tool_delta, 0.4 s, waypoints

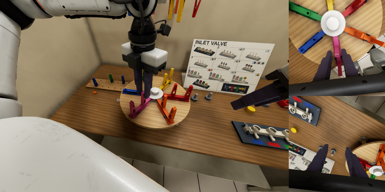R 292 210 175, 8 93 36, -99 12 -10, 50. L -4 259 270, 0 100 0, 76 0 -65, 28. Base. Head 28 46. Camera 444, 0 72 70, 100 0 0

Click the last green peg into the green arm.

R500500500 L510447465501496545500
